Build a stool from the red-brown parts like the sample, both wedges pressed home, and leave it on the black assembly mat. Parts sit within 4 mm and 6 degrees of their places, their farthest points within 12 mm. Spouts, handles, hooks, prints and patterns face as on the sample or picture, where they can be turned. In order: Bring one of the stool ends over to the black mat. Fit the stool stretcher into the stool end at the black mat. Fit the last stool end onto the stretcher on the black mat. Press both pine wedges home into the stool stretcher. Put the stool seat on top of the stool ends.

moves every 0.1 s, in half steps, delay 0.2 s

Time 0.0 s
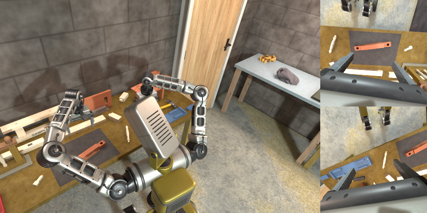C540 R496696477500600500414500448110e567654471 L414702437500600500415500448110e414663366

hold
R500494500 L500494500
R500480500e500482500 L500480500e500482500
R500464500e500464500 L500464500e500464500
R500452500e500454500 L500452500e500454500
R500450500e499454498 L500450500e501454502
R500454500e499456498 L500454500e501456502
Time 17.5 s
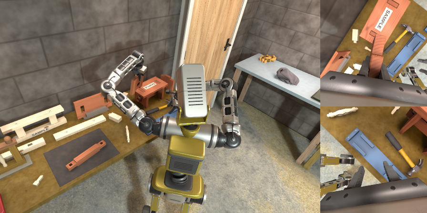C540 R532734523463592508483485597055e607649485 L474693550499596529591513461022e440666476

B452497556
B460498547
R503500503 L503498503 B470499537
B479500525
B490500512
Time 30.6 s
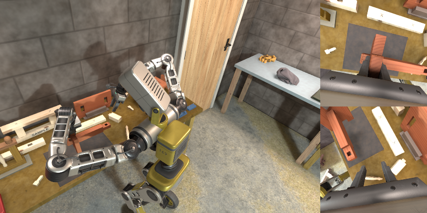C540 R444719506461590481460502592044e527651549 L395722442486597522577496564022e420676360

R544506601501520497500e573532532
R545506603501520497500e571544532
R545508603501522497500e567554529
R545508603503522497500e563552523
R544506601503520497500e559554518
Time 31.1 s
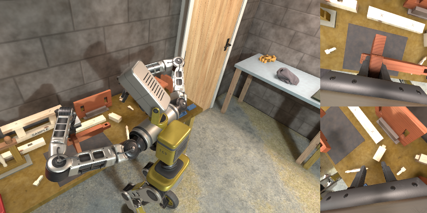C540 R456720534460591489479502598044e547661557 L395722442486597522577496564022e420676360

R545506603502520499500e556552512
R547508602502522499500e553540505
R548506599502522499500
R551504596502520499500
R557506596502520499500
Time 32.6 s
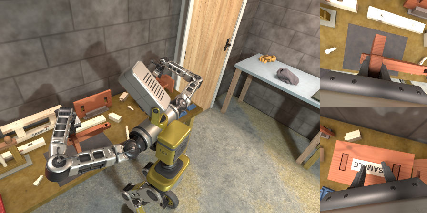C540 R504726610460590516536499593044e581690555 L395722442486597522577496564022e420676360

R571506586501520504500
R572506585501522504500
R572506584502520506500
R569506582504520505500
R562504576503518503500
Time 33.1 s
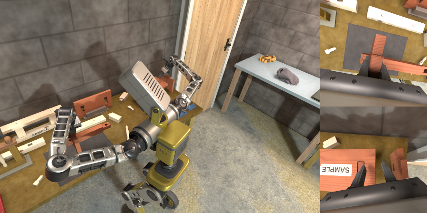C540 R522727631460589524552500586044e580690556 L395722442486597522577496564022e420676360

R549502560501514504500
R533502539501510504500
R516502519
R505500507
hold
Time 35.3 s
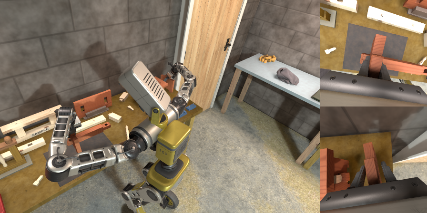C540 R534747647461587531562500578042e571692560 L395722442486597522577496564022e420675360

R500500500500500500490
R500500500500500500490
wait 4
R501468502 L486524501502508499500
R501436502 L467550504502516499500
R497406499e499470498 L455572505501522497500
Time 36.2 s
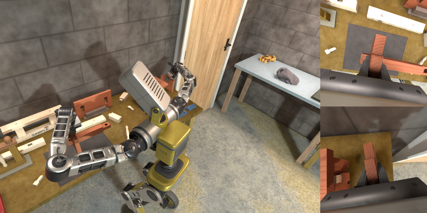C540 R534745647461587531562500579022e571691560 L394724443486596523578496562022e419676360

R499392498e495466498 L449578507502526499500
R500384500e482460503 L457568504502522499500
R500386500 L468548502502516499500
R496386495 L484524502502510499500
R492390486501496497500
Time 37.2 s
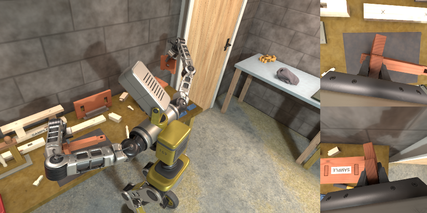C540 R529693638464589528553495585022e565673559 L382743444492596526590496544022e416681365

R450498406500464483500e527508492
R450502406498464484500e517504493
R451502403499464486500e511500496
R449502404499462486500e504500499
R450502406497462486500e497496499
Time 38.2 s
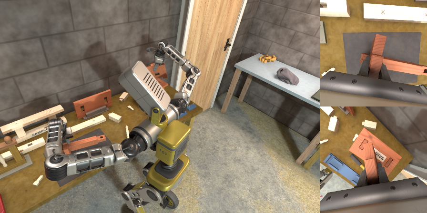C540 R502691586480598508483488598022e572672556 L382743444492596526590496544022e416681365

R450502406494462490500
R452500405494462491500
R452500405493462492500e460466496
R450500406491462493500e455462494
R450500406491462495500e448464495
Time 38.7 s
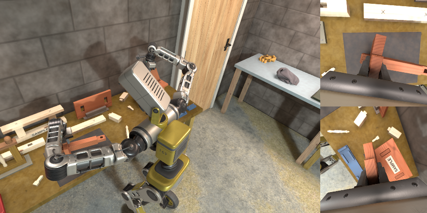C540 R489691560488599498450496586022e563664556 L382743444492596526590496544022e416681365

R450504406491462495500e445470496
R453508407491462495500e441474493
R454516411490462495500e439480494
R455524414490462497500e439486494
R456532416488462498500e438492495
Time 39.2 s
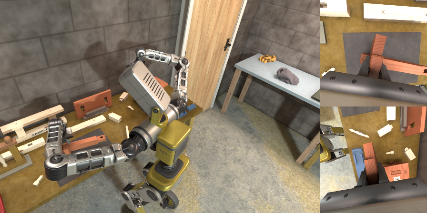C540 R477693538495599488425504566022e551657555 L382743444492596526590496544022e416681365

R457540418488464498500e436500495
R458548422488464498500e434506496
R462554425487462501500e433512494
R462558425486462501500e431518493
R462558425486464501500
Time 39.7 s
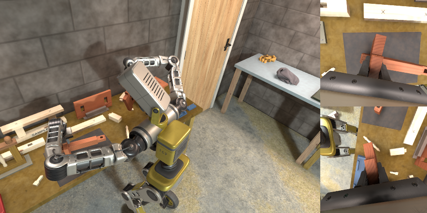C540 R465705514504597477406512532022e530656553 L382743444492596526590496544022e416681365

R462558425486466501500
R462560425486466503500
R461560427486464503500
R461558427484464504500e425540474
R460558426483466507500e430542470
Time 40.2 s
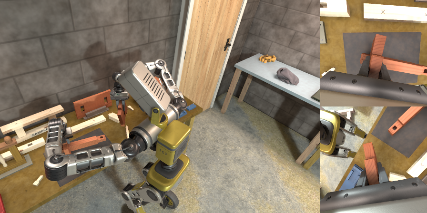C540 R455722493513594467401512497022e509665549 L382743444492596526590496544022e416681365

R462560425483466507500e430548465
R462558427483468507500
R464554430483470507500
R472544445487474505500
R478532459491482506500
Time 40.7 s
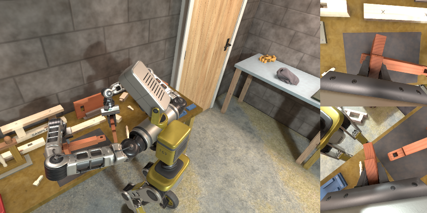C540 R444738473520588457407504465022e491679539 L382743444492596526590496544022e416681365

R489516478495492504500
hold
hold
R501498502500500500500
hold
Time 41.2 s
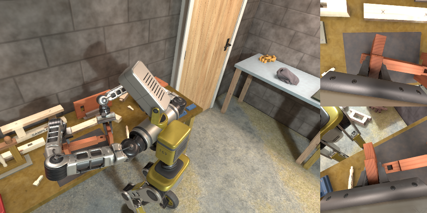C540 R441742467521587455410500457022e486684535 L382743444492596526590496544022e416681365

hold
R497498499
R496498495
R493500494500498500500
R491500495
R491498495
R491498495
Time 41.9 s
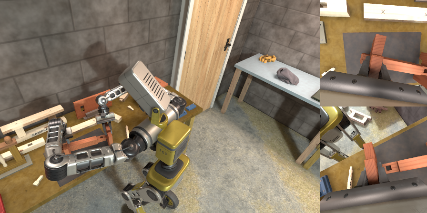C540 R440742467522587456410500456022e485684534 L382743444492596526590496544022e416681365

R490498495
R490498495
R492500497 L503500501
R492502497 L507500502
R491504495 L510502505
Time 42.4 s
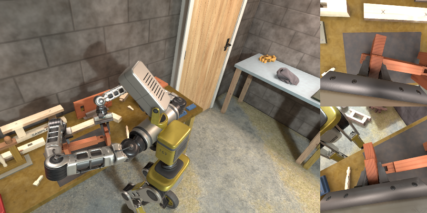C540 R438742465522587456410500456022e484684532 L382743444492596526590496544022e416681365

R491504495 L510504505
R491504495 L510504505
R492504497 L510504505500500500500
R492504497 L510502505
R491504495 L510502505
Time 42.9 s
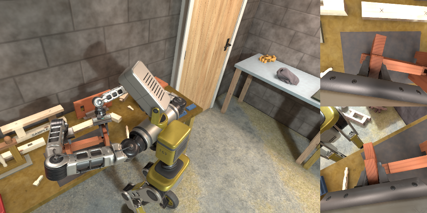C540 R436744464522587456410500456022e482686530 L384745445492596526590496544022e415681365

R491504495 L510502505500500500500
R492504497498502501500 L510504505
R492502497 L510502505
R490500495499500503500 L510500505
R490500495 L512498504500500500500
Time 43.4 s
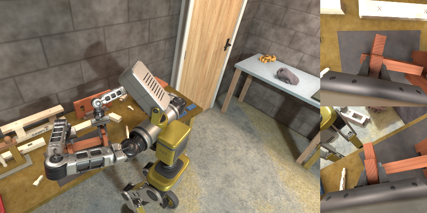C540 R434745463522587455410500457022e481687528 L386746446491596525590497544022e415681365

R491500495499500503500 L513498506
R490498495497500503500 L513498506500500500500
R486498493 L516498509
R484498491 L521498509
R500496500499500503500 L503498501501500497500
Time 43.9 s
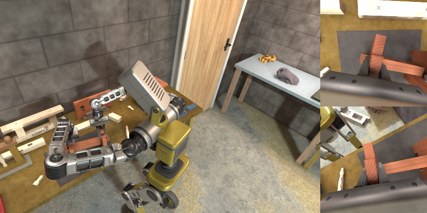C540 R432746462523586455410501455022e480688526 L388746447488596523590500545022e415681366

L501498502502500495500
hold
hold
hold
hold
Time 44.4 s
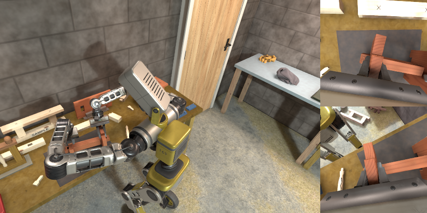C540 R432746462522587455410500456022e480688526 L388747447489597524590499545022e415681366

R502500499498502505500 L503500501503500497500
R501504497500504504518 L505504502504500499518
hold
R500502500
hold
R503496501 L500496500
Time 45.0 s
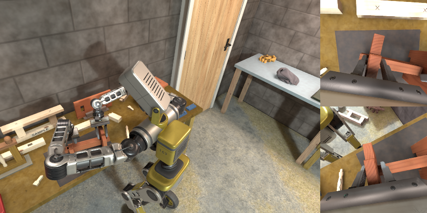C540 R432746462520587455410498457040e480688527 L388747447490596525590498544040e415682365

R503470501 L499470498
R501440502 L497438497
R503414507500502500500 L493414494500502500500
R508406520503506497540 L489408483502506499506
R519430553509514494540 L473430453508514499500
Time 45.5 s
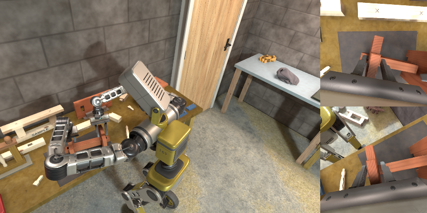C540 R432738462520587455410498457040e482682528 L388738447490596525590498544040e416679364

R529462585514522492538e548458550 L455460425514522497500
R533486605519528493500e558466559 L446486412518526497500
R534496609519530493500e561472556 L444498412519528499500
R534504609519530493500e561478551 L446510412520528501500
R533504610517530493500e561482547 L447522414522530500500
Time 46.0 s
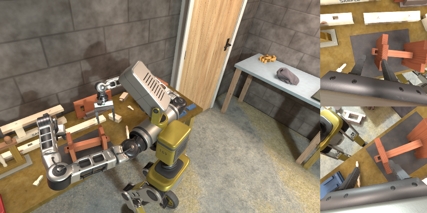C540 R438725479517590460404505472084e491673538 L379725433496593536595493530046e422684354

R534502609517532495500 L450538417522530502500
R534504609517532495500 L455552423523528504500
R534508607517532495500 L460566432524528506500
R532514608518532497500 L463578439524526506500
R530526604518532497500e554498524 L466584447524524506500
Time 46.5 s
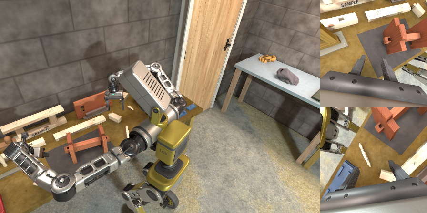C540 R448726512511595472401513506084e512669552 L365734408508583556600490500046e426690349

R531540600516534498500e549504521 L470582452522522506500
R529554594517534500500e545514521 L476566462518518508500
R527562590515534500500e540520521 L483546472514512507500
R526570587515534500500e533524517 L490526485
R524574583514532503500e532524515
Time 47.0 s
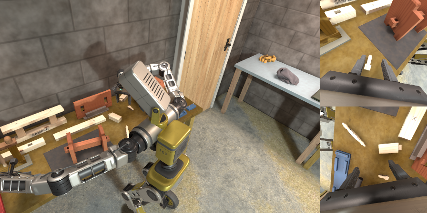C540 R455734536505599484407511535084e523670557 L358753396516572568598496480046e418695358

R523574581514532503500
R522568577514532503500 L500498500500500500500
R518556562510526505500
R513540544508518503500
R507522523
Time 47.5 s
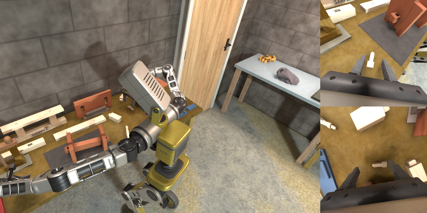C540 R462755560500600496424502565084e532678562 L356756394517570570597499478046e416698362

R501508508503502501500
hold
R500498500500500500500
hold
hold
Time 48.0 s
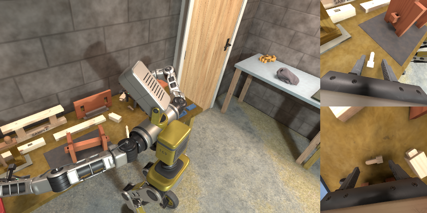C540 R464759565498600499428499570084e532680562 L356756394517570570597499478046e416698362

hold
R499522498501498497500 L497524499499502503500
R498544501 L495546498
R498548501501498497500 L496550500499502503500
R498536501 L498538501
R500526500e494522502 L500530500
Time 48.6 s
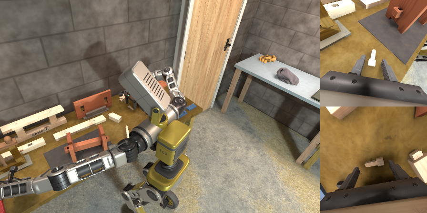C540 R463766565500600500427500569084e530683562 L356764394517570569597500476046e414702366

R500520500e503520503 L500524500
R500512500e501514502 L500514500
R500504500
hold
R500500500500500500460 L500498500500500500460
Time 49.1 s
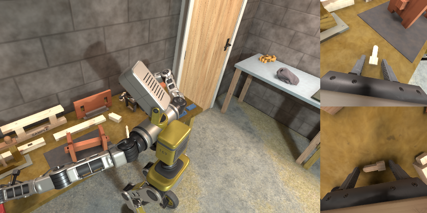C540 R463771565500600500427500568084e529686563 L356769394517571569597500476046e413706369

R500500500500500500460 L500500500500500500460
R500500500500500500460 L500500500500500500469
R500500500500500500490
R500500500500500500490
R500500500500500500490
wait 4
R500474500 L500472500
R500448496 L500444504
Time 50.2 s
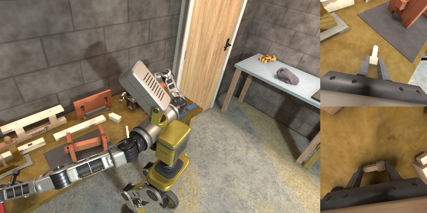C540 R463771565500600500427500568061e529687563 L356769394517571569597500476023e413706369

R505438474500494500500 L498428529e506446472
R511450451500488500500 L495430558
R512480433500484500500 L494440578
R514512426500482500500 L494456584
R512530437499484498500 L495470575
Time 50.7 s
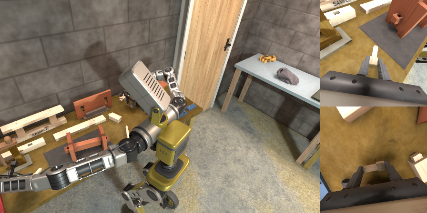C540 R465759558500600500423499564061e533681563 L355754402516571569597500476023e415695363

R509530458499490498500 L496480555
R505518479498494501500 L497488529
R502506493
hold
hold
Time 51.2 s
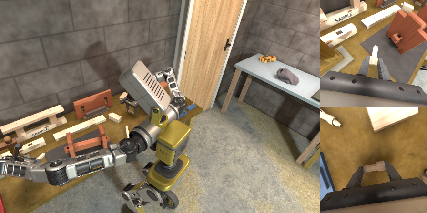C540 R467764546500600500417500556061e532682563 L354747417517571569597500476023e414692366

hold
R500512500
R501522502e488504498
R501522502502500499500
R498516501
R500516500
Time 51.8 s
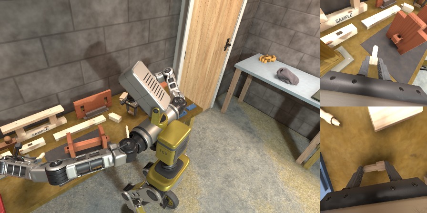C540 R467767546500600500417500556061e531683563 L354747417517571569597500476023e414692366

R500514500
R500510500
R500504500
hold
hold
